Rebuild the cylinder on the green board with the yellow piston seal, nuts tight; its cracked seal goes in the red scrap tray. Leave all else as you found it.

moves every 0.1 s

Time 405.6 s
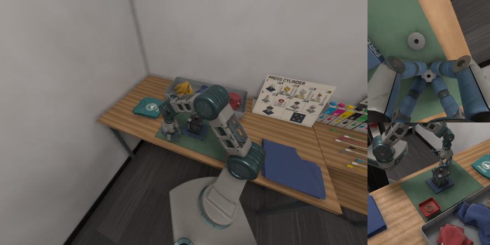C550 R477671369500600500400500510017t500483657i518500657m500519658r481500657e523564331

R500475500m500481490
R502465500500498500500
R505456501500494500500e516487489
R509452501500487500500
R514451501499479499500
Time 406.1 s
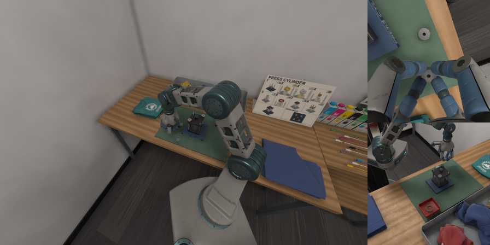C550 R479651369499600501400499500017t500482657i518500657m500519657r481500657e530557326

R519452502499475499500
R522454502500473500500
R531463503500473500500
R541478504500473499500
R549492505500473499500
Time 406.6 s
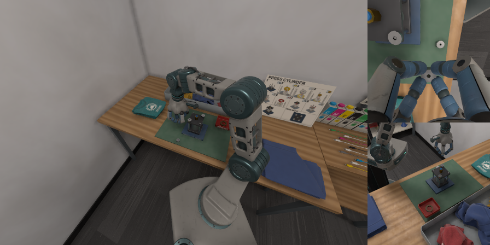C550 R494631371499600500412500453017t500482657i518500657m500519657r481500657e542550319

R552498505500473499500
R551500505500473499500
R547501505500473500500
R540501504500473500500
R531500503500473499500
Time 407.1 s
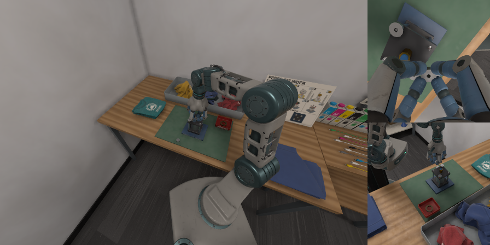C550 R519630374499600500445500416017t500483657i518500657m500519657r481500657e555548313

R519500501500479499500
R508500501500490499500
hold
hold
R500500500500500500500
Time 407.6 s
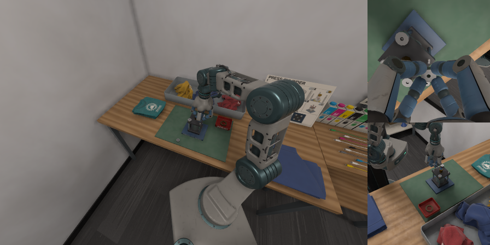C550 R524630374500600500462500407017t500483657i518500657m500519657r481500657e557548312

hold
hold
R500509500
R501518500r518501491
R501519500
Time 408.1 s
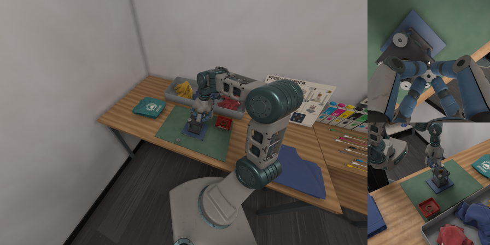C550 R524633374500600500462500407017t500483657i518500657m500519657r481500657e557548313

R500513500
R500508500
R500506500
R500505500
R500505500
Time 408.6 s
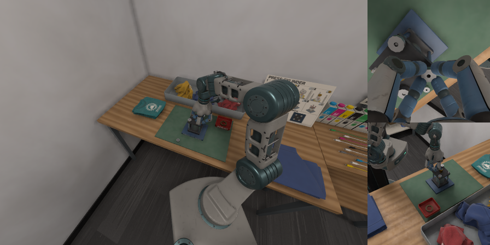C550 R524639374500600500462500407017t500483657i518500657m500519657r481500657e556549314

R500505500
R500504500e501504500
R500502500
R500500500
hold
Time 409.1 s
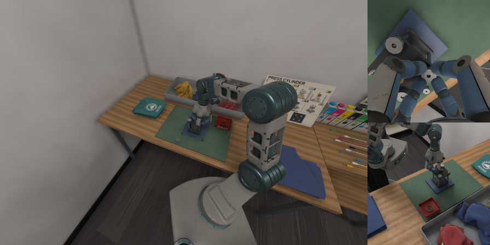C550 R524641374500600500462500407017t500482657i518500657m500519657r481500657e556550314

hold
R500500500500521500500
R500500500500543500500
R500500500500552500500
R500500500500552500500
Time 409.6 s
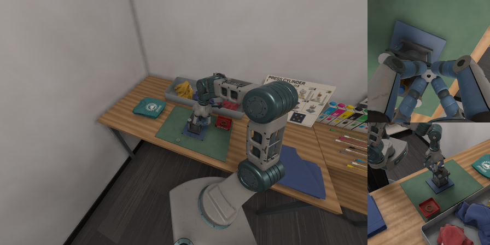C550 R525641374500600500423500437017t500482657i518500657m500519657r481500657e556550314

R500500500500552500500
R500500500500552500500
R500500500500553500500t500511495i484501492m499480489r518501490
R500500500500553500500e500502500
R500500500500552500500
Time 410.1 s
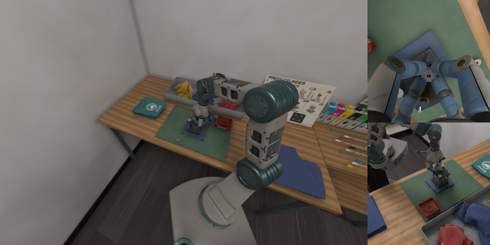C550 R525641374500600500404500528017t500482657i518500657m500519657r481500657e556549314

R500500500500552500500
R500500500499552501500
R500500500500552501500
R500500500500552500500
R500500500500553500500
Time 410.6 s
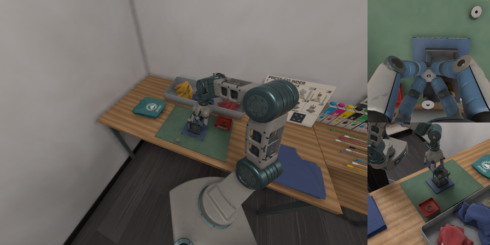C550 R524641374500600500468500595017t500482657i518500657m500519657r481500657e556549314

R500500500500552500500
R500500500500552500500e501502499
R500500500500552501500
R500500500500552501500
R500500500500552500500
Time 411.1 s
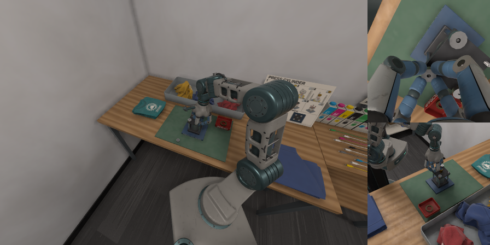C550 R524641374500600500560500580017t500482657i518500657m500519657r481500657e556549314

R500500500500552500500
R500500500500552500500
R500500500500552501500
R500500500500553500500
R500500500500553500500e501502499
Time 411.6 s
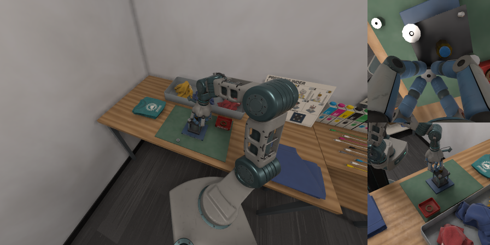C550 R524641374500600500600500496017t500482657i518500657m500519657r481500657e555548315

R500500500500552500500
R500500500500548500500
R500500500500531500500
hold
hold
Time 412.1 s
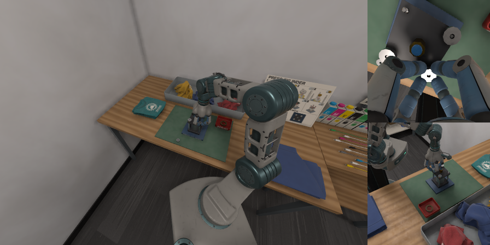C550 R524641374500600500577500436017t500482658i518500657m500519657r481500657e555549315

hold
R500500500500500500500t500506497i492500496m500490495r509500495
Rt500499500i500500501m500499500r499500500
Rt500498500i502500500m500502500r498500500
Rt500496500i504500500m500504500r496500500
Rt500494500i506500500m500506500r494500500
Rt500494500i506500500m500506500
Rt500497500i503500500m500503500r498500500
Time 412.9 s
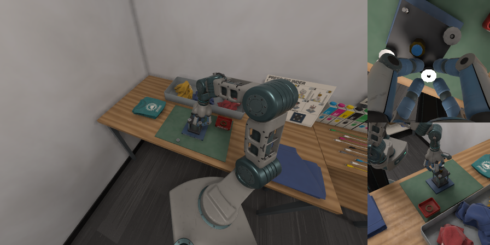C550 R524641374500600500577500436030t500475658i524500657m500525658r475500657e555549315

hold
R500497500
R500491500
R500488500
R500488500
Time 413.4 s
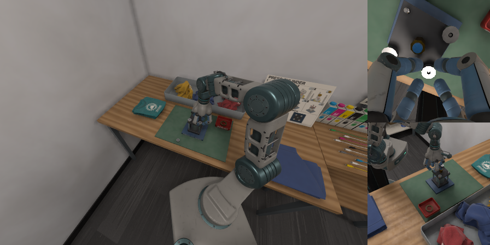C550 R524638374500600500577500436032t500474658i525500657m500526658r475500657e556548314

R500492500
hold
hold
hold
R500500500500478500500t500512500i488500500m500488500r511500500
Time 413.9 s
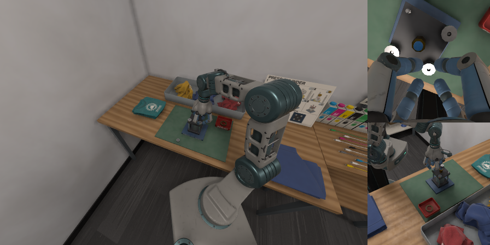C550 R524636374500600500579500439032t500475658i525500657m500526658r475500657e556548313

R500500500500455500500
R500500500500445500500t500509500i489500500m500488500r511500500
R500500500500444500500t500504498i494500497m500494497r506500498
R500500500500444500500t500502500i498500500m500497500r503500500
R500500500500445500500t500505498i495500497m500494497r505500497
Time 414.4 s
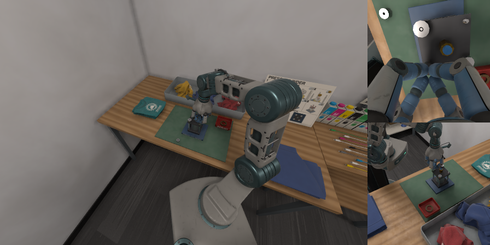C550 R524636374500600500594500534007t500487657i513500657m500513657r487500657e556548313

R500500500500445500500t500508496i489500494m500488494r511500494
R500499500500444500500t500499500i501500500m500501500r499500500e501504501
R500499500500444500500t500499501i501500502m500502501r499500502
R500500499500445500500
R499501501500445500500i500500501
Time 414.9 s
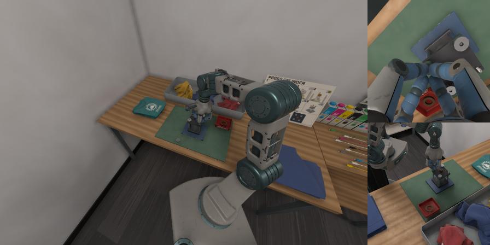C550 R524636374500600500520500598007t500487658i513500658m500513657r487500658e557549313

R499500501500444500500
R500500500500444500500
R500500499500445500500m500499500
R500500500501445500500
R500500500501444500500
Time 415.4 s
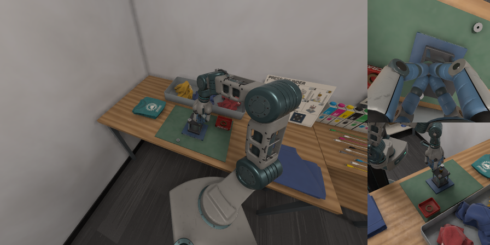C550 R524636374499600500427499568007t500487658i513500658m500513657r487500658e556548313

R500500500500444499500
R500500500500445499500
R500500500500445500500e502505499
R500499500500445500500
R501500499500444500500
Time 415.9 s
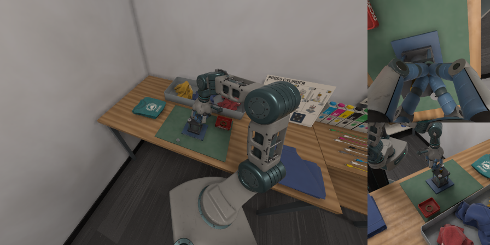C550 R524636374500600500404500473007t500487658i513500658m500513658r487500658e556550313

R499501500500444500500
R500500500500445500500
R500499500501445500500
R500500500501444500500
R500501500500448500500
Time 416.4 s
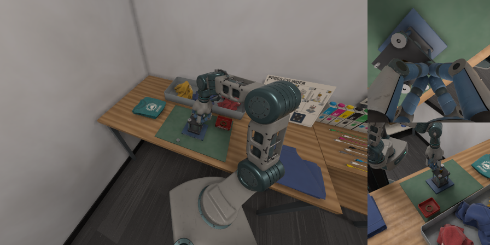C550 R524636374500600500473500404007t500487658i513500658m500513658r487500658e557549313

R500503500500468500500
R500506500500488500500
R500507500
R501507500500504500500
R501504500500523500500
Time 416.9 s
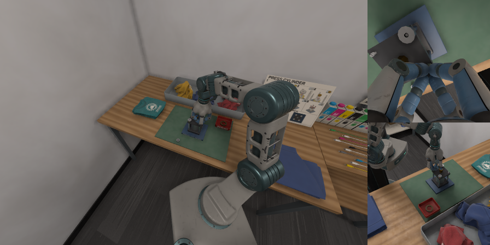C550 R524639374500600500487500401006t500487658i513500658m500513658r487500658e556549314

R500503500500543500500
R500503500500553500500
R500503500500556500500e500502500
R500503500499556500500
R500503500499556500500r501500499
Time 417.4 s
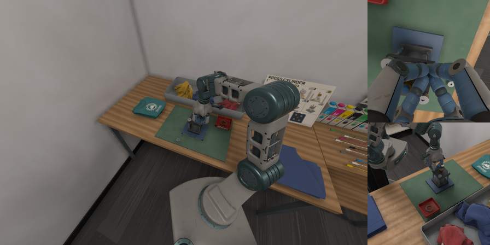C550 R524638374500600500411500454006t500487658i513500658m500513657r487500658e556549314

R500503500499556500500
R500503500500555500500
R500503500500555500500
R500503500499556500500i499500500m500499500e501502500
R500503500499556500500
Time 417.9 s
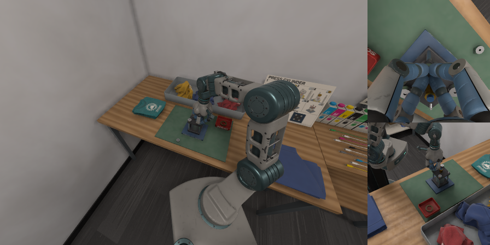C550 R524639374500600500414500551006t500487658i513500658m500513658r487500657e556549314

R500503500500556500500
R500503500500556500500
R500503500500556500500
R500503500499555500500
R500503500499555500500
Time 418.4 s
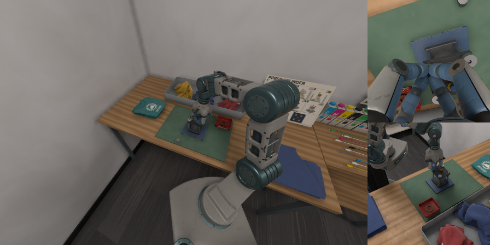C550 R524639374500600500497500600006t500487658i512500658m500513658r487500657e556549314

R500503500500556500500e501503499
R500503500500556500500
R500503500500556500500
R500503501499556500500
R501503500500556500500
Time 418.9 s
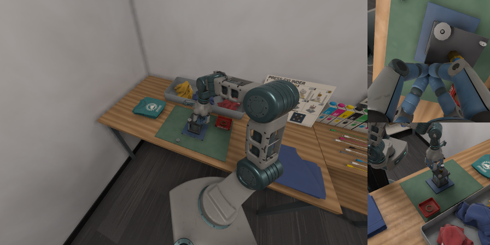C550 R524639374500600500583500555006t500487658i512500657m500513658r487500657e556549314

R501503500500555500500t500500499
R501503500500555500500i500500499
R500503500500556500500i501500500
R500502500500556500500m500499500
R500502500500552500500t500500501
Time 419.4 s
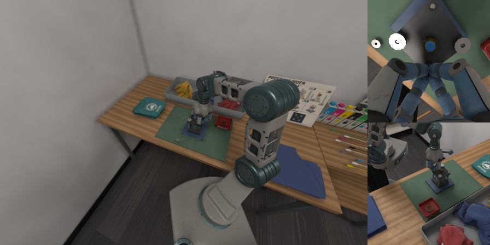C550 R524639374500600500591500459006t500487657i513500657m500512657r487500657e556548314

R500502500500533500500r501500500
R500502500500513500500
hold
Rr501500500
Rt500501500i499500500
R500500500
R500495500m500500499
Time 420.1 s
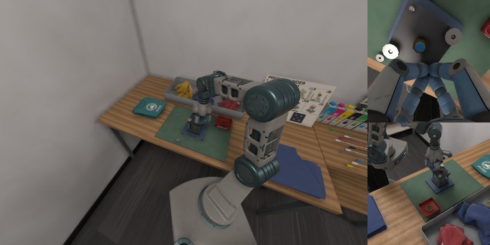C550 R524639374500600500582500442006t500487658i513500658m500512658r487500658e556548314

R500493500500488500500e503503497
R500495499500467500500m500500499
R500499499500452500500m500500501
R499500500500446500500m500500501
R500500501500445500500
